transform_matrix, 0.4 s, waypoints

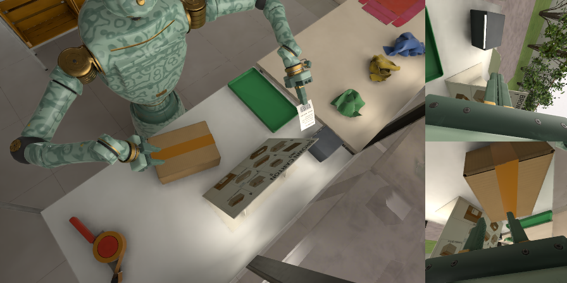R 477 -190 970, 17 55 -82, -96 29 0, 40. L 631 411 974, 82 -13 -56, 56 -9 83, 0. Base. Camera 793 -232 1765, -28 27 -92, 61 79 5
right matrix: -0.239 -0.956 0.169 0.477 -0.783 0.293 0.549 -0.190 -0.574 -0.001 -0.819 0.970; gripper: 0.040
left matrix: 0.155 0.557 0.816 0.631 0.988 -0.090 -0.127 0.411 0.003 0.826 -0.564 0.974; gripper: 0.000
base: 0.000 0.000 0.000

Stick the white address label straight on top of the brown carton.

right matrix: -0.240 -0.956 0.169 0.477 -0.783 0.293 0.548 -0.190 -0.574 -0.001 -0.819 0.970
left matrix: 0.605 0.447 0.659 0.538 0.796 -0.346 -0.497 0.281 0.006 0.825 -0.565 0.974
